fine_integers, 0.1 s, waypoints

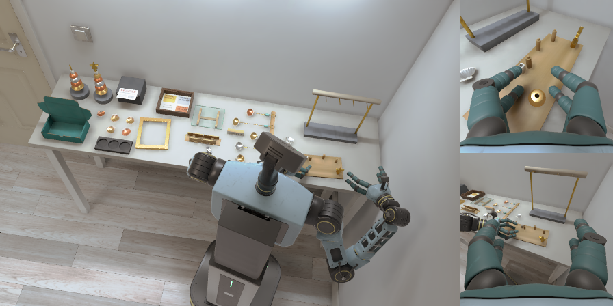R 332 -331 272, 76 56 -34, 59 -81 0, 112, tips 19 -66 131, 19 66 131, -19 66 131, -19 -66 131. L 432 -101 40, 69 -55 -47, -62 -79 0, 43, tips 19 30 131, 19 -29 131, -19 -29 131, -19 29 131. Base. Camera -602 -61 1608, 51 15 -85, 38 -92 6
33220,-33127,27229,-21978,-7171,-15457,11170,1858,-6586,13115,1857,6573,13120,-1857,6573,13120,-1857,-6571,13121,43170,-10097,3976,23061,-7950,13791,4313,1858,2985,13111,1857,-2948,13077,-1857,-2949,13115,-1857,2923,13079,0,0,0

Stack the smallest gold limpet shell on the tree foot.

33188,-33065,27260,-21975,-7188,-15466,11170,1858,-6583,13117,1857,6567,13123,-1857,6567,13123,-1857,-6567,13123,43354,-10373,3845,24751,-8550,11588,4356,1858,2991,13107,1857,-3002,13068,-1857,-2954,13043,-1857,2962,13085,4,16,0
